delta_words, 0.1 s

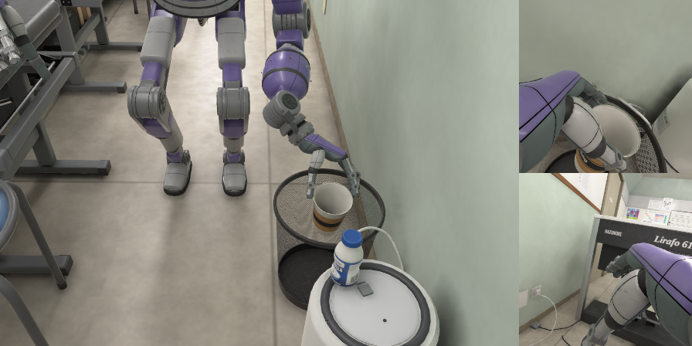R -324 296 581, 53 73 -43, 9 -56 -83, 96, tips 15 -12 123, 21 106 124, 4 106 125, -13 107 122. L 175 670 738, 5 69 -72, -100 0 -8, 84, tips 15 4 125, 21 -97 126, 4 -94 126, -12 -91 122. Camera 1008, 1 64 77, 100 -2 0

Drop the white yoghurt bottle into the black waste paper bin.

Rr500500500 L up 3 open 12t500507499i500493499m500489500r500490500
